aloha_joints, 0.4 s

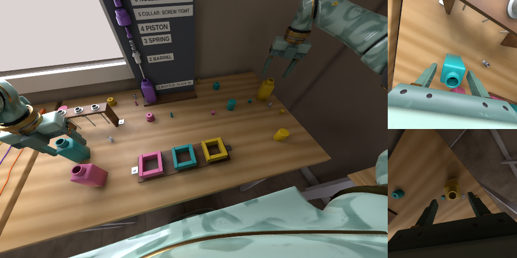R joints 102 58 -84 69 -133 120 0, 555 -469 137, 0 1 -100, -52 -86 -1, 72. L joints 65 62 -50 115 126 -130 -75, 443 323 74, 0 0 -100, 20 -98 0, 72. Torso joints 281. Base. Camera 159 -18 445, 55 -14 -82, -25 -97 0
[1.130, 1.082, -0.876, 2.010, 2.202, -2.272, -1.306, 0.65, 1.774, 1.021, -1.464, 1.201, -2.315, 2.101, 0.005, 0.65, 0.281, 0.000, 0.000, 0.000]

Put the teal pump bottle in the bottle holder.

[1.085, 1.078, -0.864, 2.008, 2.151, -2.240, -1.337, 0.29, 1.773, 1.021, -1.465, 1.200, -2.315, 2.101, 0.005, 0.65, 0.281, 0.000, 0.000, 0.000]
